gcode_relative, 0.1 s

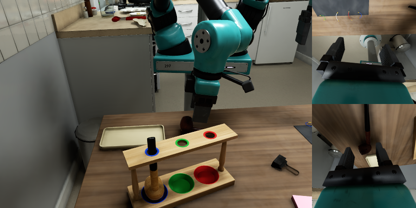R 719 -3 867, 0 -13 -99, 100 10 -1, 58. L 641 282 1039, 0 0 -100, 0 -100 0, 94. Camera 1247 -14 1181, -86 -17 -49, -17 98 -4

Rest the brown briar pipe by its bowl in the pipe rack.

T1 G91 G1 X0.1 Y-0.1 Z-1.2 A-0.2 B-0.1 C-1.6 S58.0
